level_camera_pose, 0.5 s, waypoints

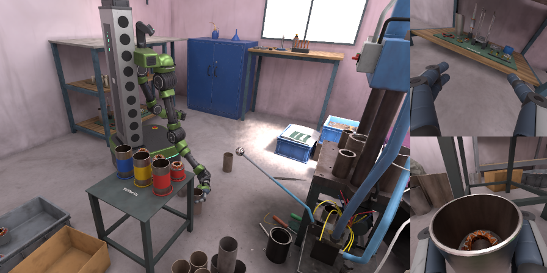R -39 982 1099, -57 6 -82, -82 0 57, 29, tips 0 -27 143, 12 19 143, -12 20 143. L -388 907 2306, -94 22 26, 22 -19 96, 106, tips 0 62 145, 12 -61 147, -12 -61 146. Base. Camera 1119, 2 45 89, 100 -4 0
R490745525443506418418500557029t500500500i500500500m500500500 L403727827406522526522481596106t500500500i500500500m500500500 B500500500

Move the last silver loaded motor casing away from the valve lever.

R512737544457501410410503543014t500527490i500484496m500482495 L403727827406522526522481595106
